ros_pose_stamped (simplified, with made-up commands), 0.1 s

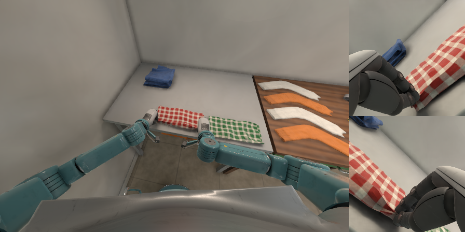R 432 -157 849, 36 -9 -93, 90 -24 37, 0, tips 16 38 125, 21 52 126, 8 53 126. L 496 82 849, 36 -10 -93, -89 25 -37, 0, tips 14 -47 122, 21 -47 124, 5 -49 125. Base. Head -3 54. Camera 126 -4 1396, 58 -3 -81, -5 -100 0
right_pose: {position: {x: 0.4321, y: -0.1574, z: 0.8492}, orientation: {x: 0.779, y: 0.597, z: 0.116, w: 0.148}}
right_gripper: {position: 0.0000}
right_thumb: {thumb_x: 0.0155, thumb_y: 0.0378, thumb_z: 0.1254}
right_index: {index_x: 0.0214, index_y: 0.0515, index_z: 0.1259}
right_middle: {middle_x: 0.0076, middle_y: 0.0533, middle_z: 0.1261}
left_pose: {position: {x: 0.4961, y: 0.0824, z: 0.8485}, orientation: {x: -0.595, y: 0.781, z: -0.150, w: 0.116}}
left_gripper: {position: 0.0000}
left_thumb: {thumb_x: 0.0135, thumb_y: -0.0466, thumb_z: 0.1223}
left_index: {index_x: 0.0211, index_y: -0.0470, index_z: 0.1244}
left_middle: {middle_x: 0.0051, middle_y: -0.0487, middle_z: 0.1246}
base: {forward: 0.0000, left: 0.0000, turn_left: 0.000}
head: {pan: -0.051, tilt: 0.949}

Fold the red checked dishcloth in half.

right_pose: {position: {x: 0.4322, y: -0.1576, z: 0.8493}, orientation: {x: 0.779, y: 0.598, z: 0.116, w: 0.148}}
right_gripper: {position: 0.0044}
right_thumb: {thumb_x: 0.0155, thumb_y: 0.0278, thumb_z: 0.1244}
right_index: {index_x: 0.0214, index_y: 0.0675, index_z: 0.1269}
right_middle: {middle_x: 0.0046, middle_y: 0.0693, middle_z: 0.1261}
left_pose: {position: {x: 0.4963, y: 0.0826, z: 0.8486}, orientation: {x: -0.595, y: 0.781, z: -0.150, w: 0.116}}
left_gripper: {position: 0.0052}
left_thumb: {thumb_x: 0.0155, thumb_y: -0.0276, thumb_z: 0.1233}
left_index: {index_x: 0.0221, index_y: -0.0670, index_z: 0.1254}
left_middle: {middle_x: 0.0041, middle_y: -0.0677, middle_z: 0.1256}
